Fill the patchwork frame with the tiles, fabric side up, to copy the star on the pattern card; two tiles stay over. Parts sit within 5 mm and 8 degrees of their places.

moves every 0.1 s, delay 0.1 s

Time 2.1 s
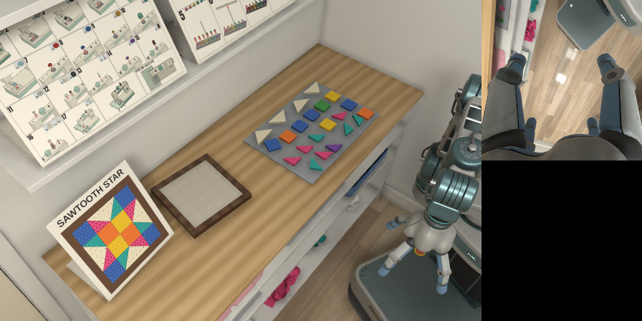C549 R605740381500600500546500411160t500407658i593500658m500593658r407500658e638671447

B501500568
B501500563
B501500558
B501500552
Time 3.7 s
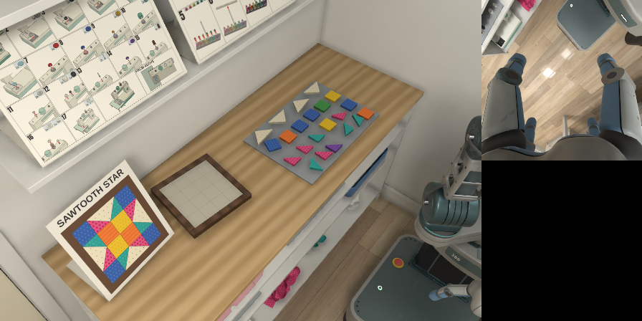C549 R626740342500600500575500434160t500407658i593500658m500593658r407500658e634671415

B502500494
B504500487
B506500479
B508500472
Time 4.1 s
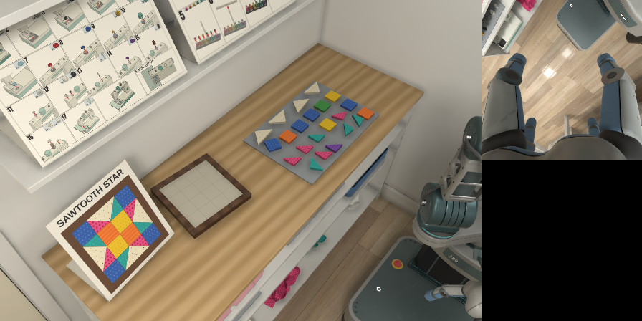C549 R622740343500600500573500432160t500407658i593500658m500593658r407500658e632671414

R500499501 B510500466
B513500461
B515499455
B516499449
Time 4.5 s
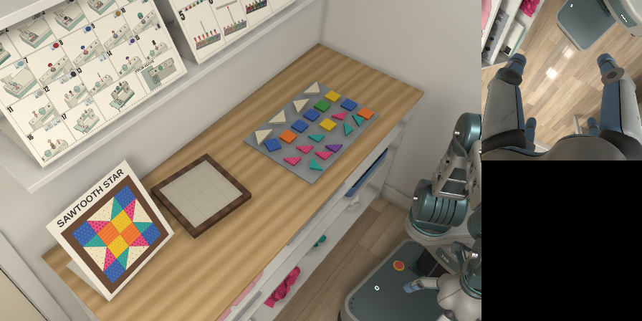C549 R609740347500600500565500424160t500407658i593500658m500593658r407500658e627671416

B517499445
B519499441
B521499436
R499500501 B523498431
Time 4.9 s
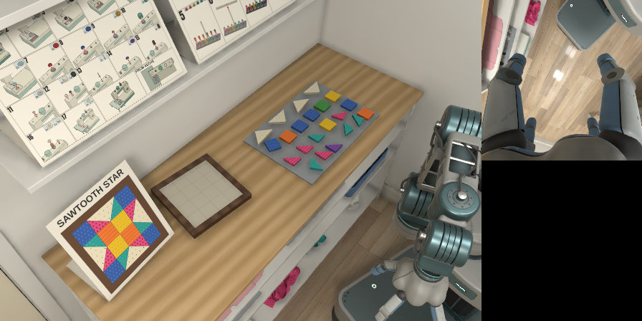C549 R588740356500600500551500414160t500407658i593500658m500593658r407500658e618671421

B524498427
B524498426
B525498425
B526498422
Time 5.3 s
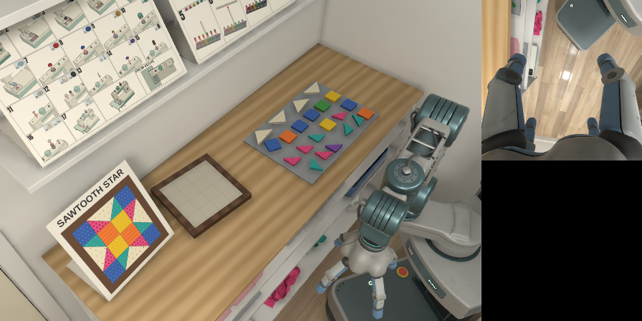C549 R564740373500600500530500405160t500407658i593500658m500593658r407500658e609671429

B526498420
B526498419
B526498419
B526498419
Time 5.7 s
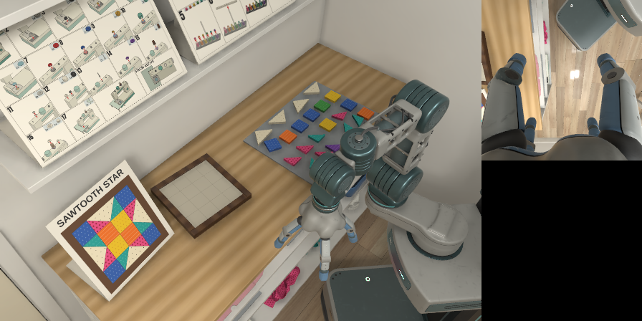C549 R543740397500600500505500400160t500407658i593500658m500593658r407500658e600671440

B526498419
B526498421
B525498423
B524498425
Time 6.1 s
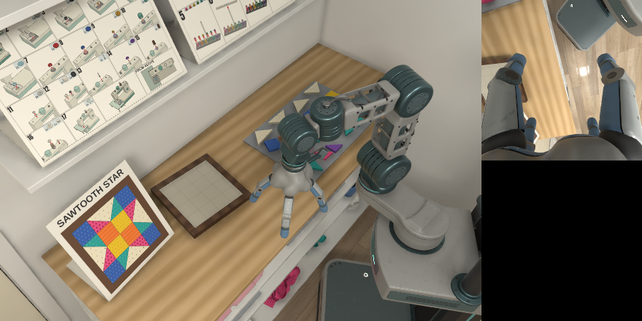C549 R528740426500600500480500402160t500407658i593500658m500593658r407500658e595671453

B523498428
B522498432
B521498437
B520498441
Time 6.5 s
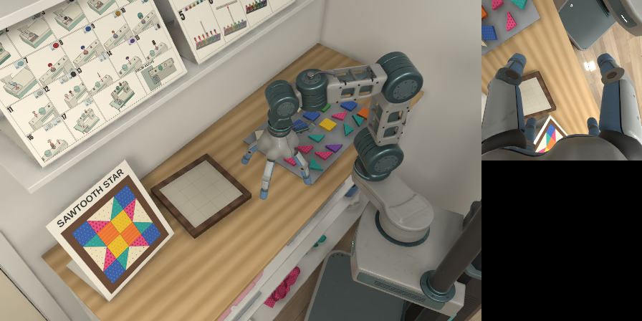C549 R522740454500600500459500409160t500407658i593500658m500593658r407500658e593671466

B518498446
B516499451
R500500499 B514499456
B512499461
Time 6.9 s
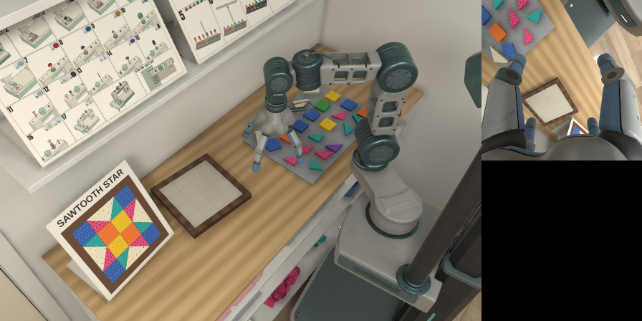C549 R522740475500600500444500417160t500407658i593500658m500593658r407500658e593671476

B511499466
B509499473
B506499480
B504499487
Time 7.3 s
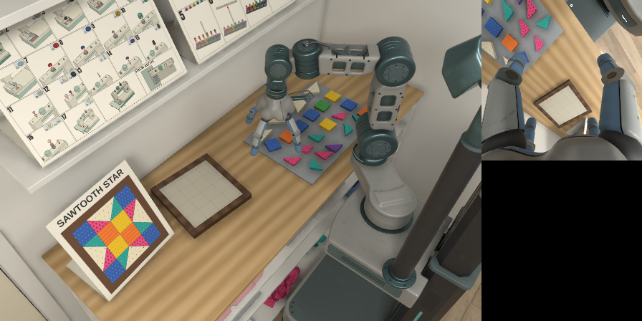C549 R523740487500600500437500423160t500407658i593500658m500593658r407500658e594671482

R500500499 B502499492
hold
hold
hold
